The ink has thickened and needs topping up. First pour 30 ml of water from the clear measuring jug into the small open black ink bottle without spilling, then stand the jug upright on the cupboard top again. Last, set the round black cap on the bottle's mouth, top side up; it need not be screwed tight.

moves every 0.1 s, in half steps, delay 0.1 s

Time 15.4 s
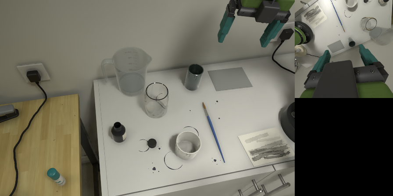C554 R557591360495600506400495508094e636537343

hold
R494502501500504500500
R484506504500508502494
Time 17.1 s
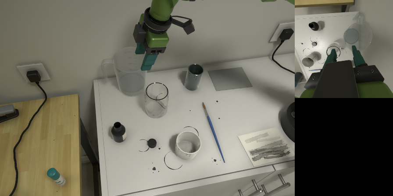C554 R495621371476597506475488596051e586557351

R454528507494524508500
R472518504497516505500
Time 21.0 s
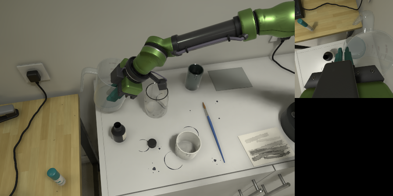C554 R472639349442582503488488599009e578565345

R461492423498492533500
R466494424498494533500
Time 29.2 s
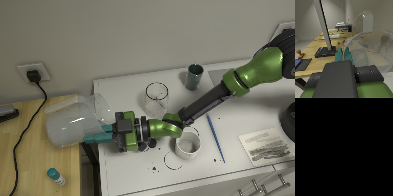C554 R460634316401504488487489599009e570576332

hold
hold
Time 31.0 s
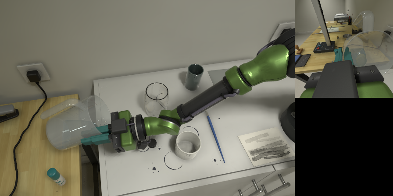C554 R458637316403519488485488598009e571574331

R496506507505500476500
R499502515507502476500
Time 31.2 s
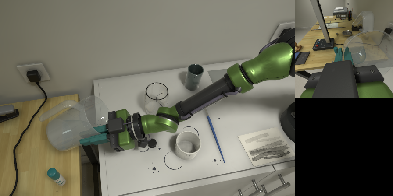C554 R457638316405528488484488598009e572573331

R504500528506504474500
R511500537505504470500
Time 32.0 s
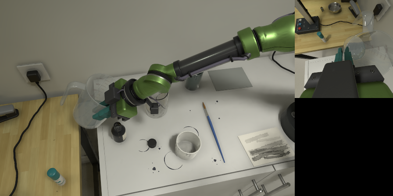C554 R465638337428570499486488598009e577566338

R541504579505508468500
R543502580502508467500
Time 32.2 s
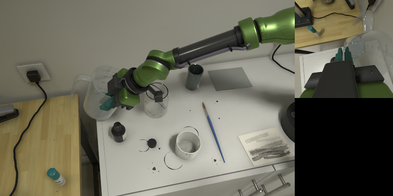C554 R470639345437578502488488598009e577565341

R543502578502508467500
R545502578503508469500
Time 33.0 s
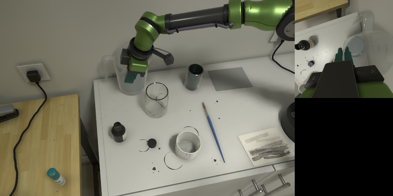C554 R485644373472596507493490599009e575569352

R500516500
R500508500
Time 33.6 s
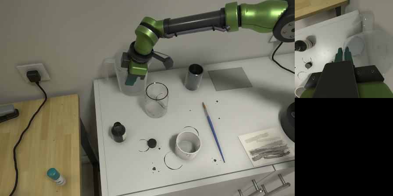C554 R485647373472596508493490599009e574570353

R500500500500500500527
R500502500500500498500
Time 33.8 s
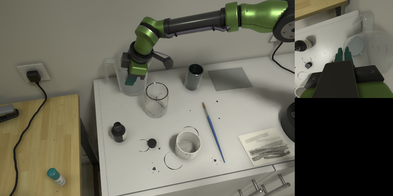C554 R485647373472596508493490599009e574570353

hold
hold
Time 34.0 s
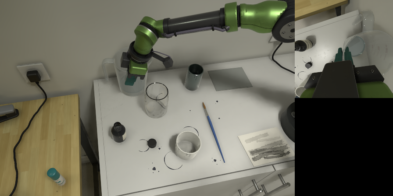C554 R485647373473596507493490599011e574571353

hold
hold
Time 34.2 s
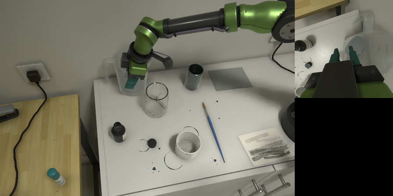C554 R485647373473596507493490599036e574571353

hold
R500492500
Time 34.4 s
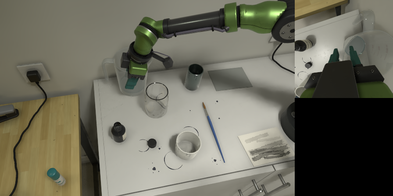C554 R485647373473596507493490599036e574571353

R500478500
R500452500
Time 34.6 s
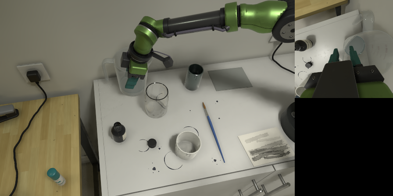C554 R485646373473596507493490599036e574571353

R502424500500500500504
R512416481498500500500
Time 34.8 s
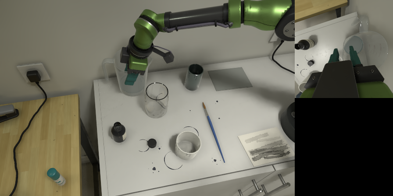C554 R485640373473596507493490599036e575569353

R524424453497498503510
R534450426495498503500
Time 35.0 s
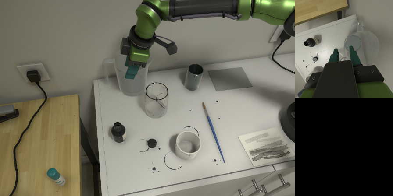C554 R487631370472596507493491599036e577566352

R541478404494496501515
R545500395494496501500
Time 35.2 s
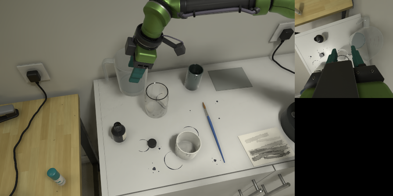C554 R491626362471596504492493599051e582560349

R547512393493496504504
R545532401493498504500
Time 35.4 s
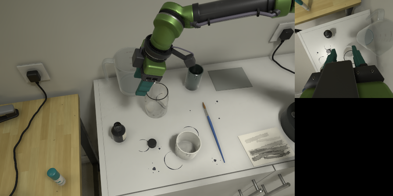C554 R496627350470595502490495599055e587555344

R541556410494498501500
R532578427496498501500
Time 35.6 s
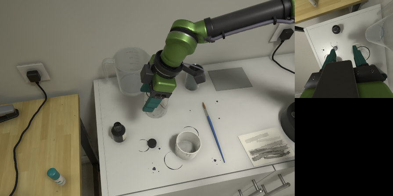C554 R501631339468595499489497599055e592552341

R524594445496498501500
R518594463496498501500
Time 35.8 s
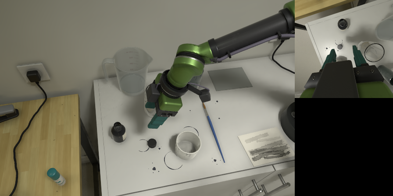C554 R504640332468595498489498599055e592551339

R511582477
R507562484
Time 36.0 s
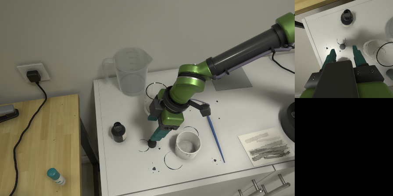C554 R506650329468595496488500599055e590553337

R504540491
R503520495
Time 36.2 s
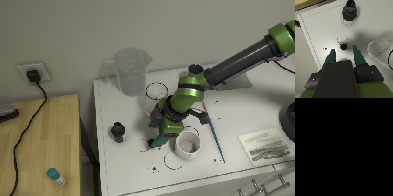C554 R506656327468595496488500599055e587555336

hold
hold
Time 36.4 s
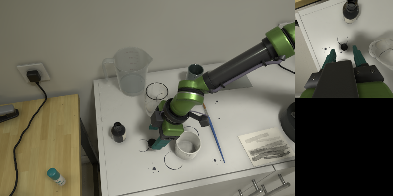C554 R506658327468595496488500599055e586556336

hold
hold
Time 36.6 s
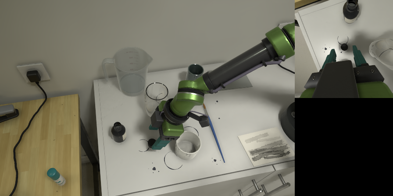C554 R506658327468595496488500599055e586556336

R496508501500500500497
R494520501500500500496
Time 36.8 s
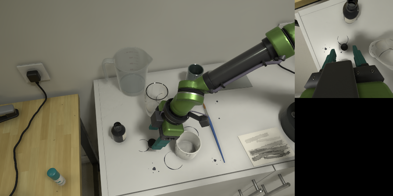C554 R506658327468595496488500599055e586556336

R494534499
R493542497
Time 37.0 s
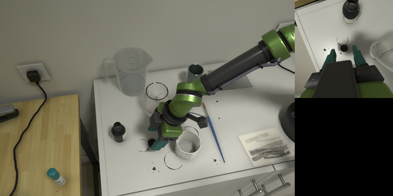C554 R505661327468595496488500599051e585557336

R493536497500500500496
R496526499
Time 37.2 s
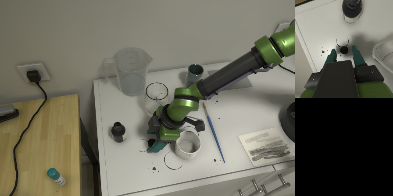C554 R505665327468595496488500599047e582560336

R496512501500500500496
hold
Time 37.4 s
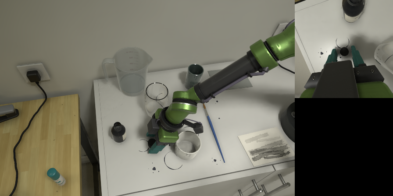C554 R504668327468595496488500599043e581562335

R500500500
R500500500500500500496
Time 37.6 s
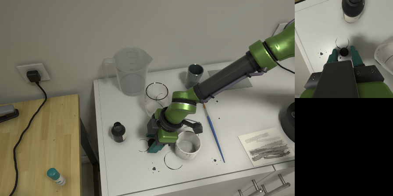C554 R504668327468595496488500599043e580562335

hold
R500500500500500500496
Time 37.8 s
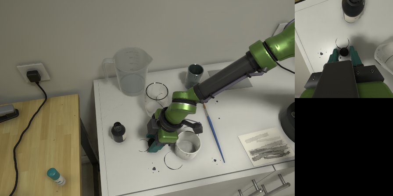C554 R504668327468595496488500599039e580562335

hold
R500500500500500500496
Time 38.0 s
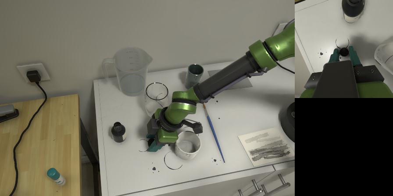C554 R504668327468595496488500599035e580562335

hold
R500500500500500500496
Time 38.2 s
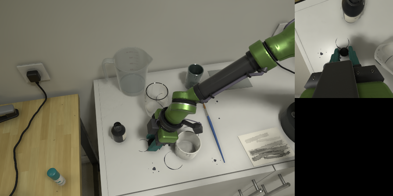C554 R504668327468595496488500599031e580562335

hold
R500500500500500500496
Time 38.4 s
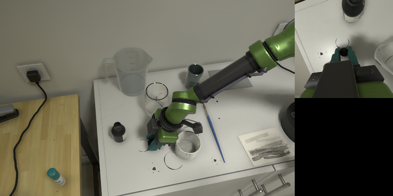C554 R504668327468595496488500599027e580562335

hold
hold
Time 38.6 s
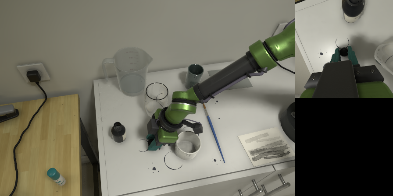C554 R504668327468595496488500599027e580562335

hold
R500486500
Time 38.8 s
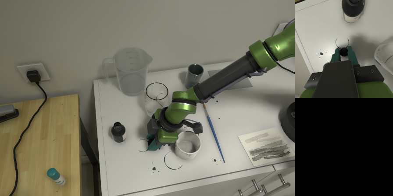C554 R504668327468595496488500599027e580562335

R500468500
R500440500
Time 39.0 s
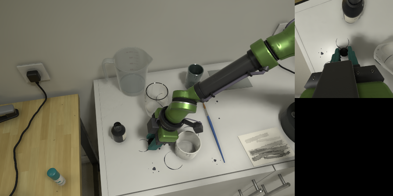C554 R504666327468595496488500599027e581561335

R496416501
R482400504
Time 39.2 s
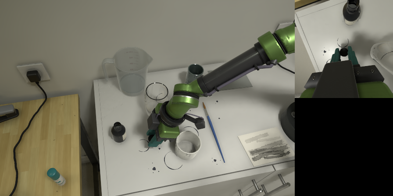C554 R504658327468595496488500599027e584559336

R465404510500502500500
R434440517500504500500
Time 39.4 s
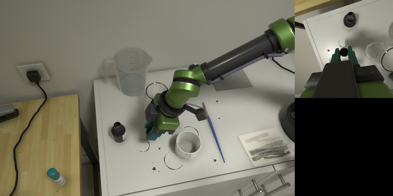C554 R502647327468595496488500599027e587555337

R407482522500506500500
R407510522500506500500
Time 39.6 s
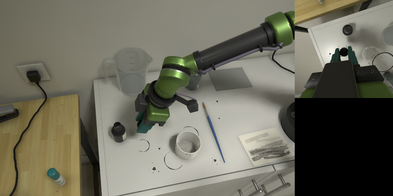C554 R493642329468595497490500599027e586557337

R424518520500506502500
R448516514
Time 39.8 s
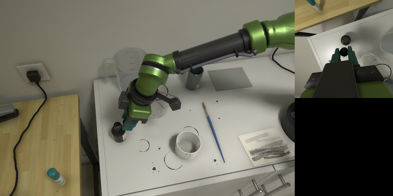C554 R484643332468595498492500600027e578565337

R467510508
R484504504
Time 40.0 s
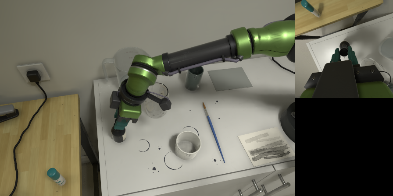C554 R479645333468595498493500600027e573570338

hold
hold
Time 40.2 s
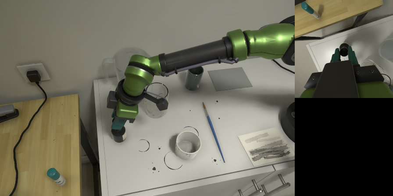C554 R478645333468595498493500600027e572572338

R500502500
hold
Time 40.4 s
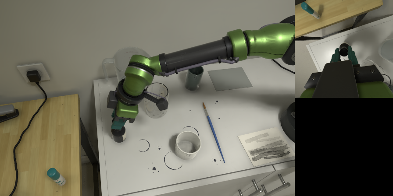C554 R478645333467595498493500600027e572572338

hold
hold
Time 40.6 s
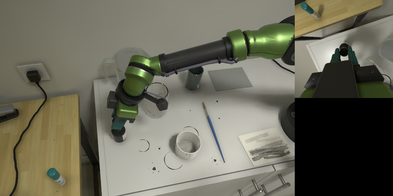C554 R478645333468595498493500600027e572572338

R500502498
R498506499
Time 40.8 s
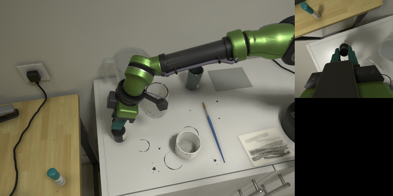C554 R478645333468595498493500600027e572572338

R498510499
R500510500
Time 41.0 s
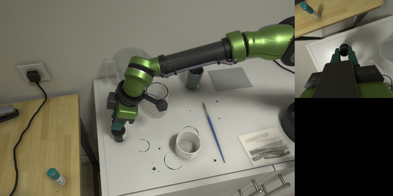C554 R478646333468595498493500600027e572573338

R500508500
R500506500
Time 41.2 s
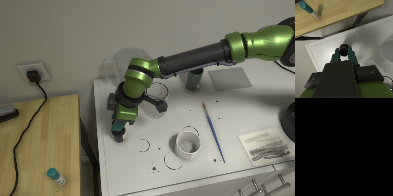C554 R478647333468595498493500600027e571573338

R500506500
R500508500
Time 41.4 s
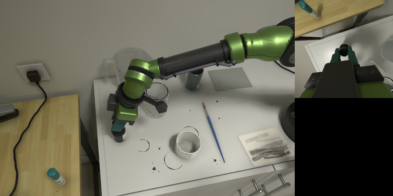C554 R478648333468595498493500600027e571573338

R500510500
R500508500
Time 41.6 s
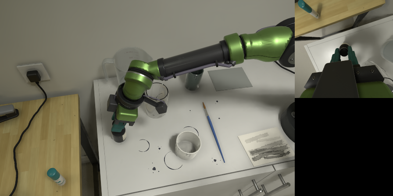C554 R478649333468595498493500600027e571574338

R500504500
R500502500
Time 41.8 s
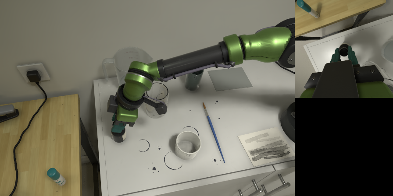C554 R478650333468595498493500600027e571574338

hold
hold
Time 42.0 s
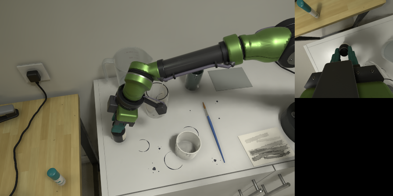C554 R478650333468595498493500600027e571574338

R500502500500502500523
R500500500
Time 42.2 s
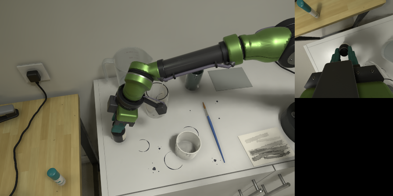C554 R478650333468595498493500600027e571574338

hold
hold
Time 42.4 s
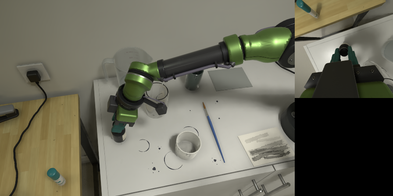C554 R478650333468595498494500600027e571574338

hold
hold
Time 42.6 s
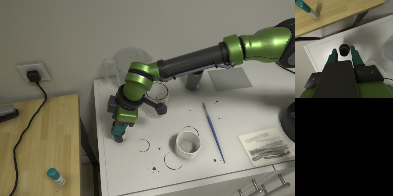C554 R478650333468595498494500600050e571574338

hold
hold
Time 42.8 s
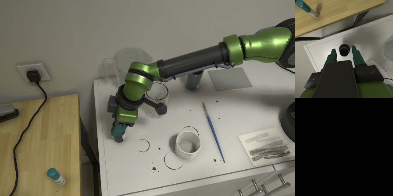C554 R478650333468595498494500600050e571574338

R502494500
R502484501
